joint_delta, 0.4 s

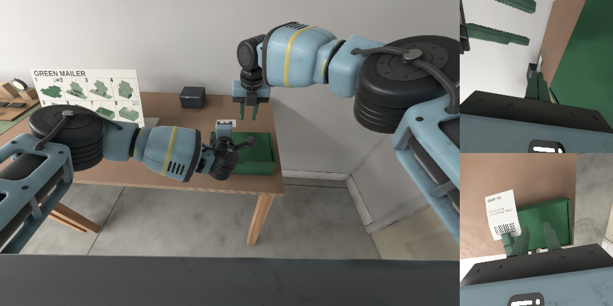R joints 118 0 -118 45 117 -77 40, 629 -56 184, 8 0 -100, -1 -100 0, 30. L joints 101 12 -115 95 2 -81 24, 613 22 148, 98 0 -22, -22 -1 -98, 0. Torso joints 485. Base. Camera 134 1 545, 66 1 -75, 1 -100 0

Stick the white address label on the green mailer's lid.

R501500500501500501501500 L472403514509515390497501
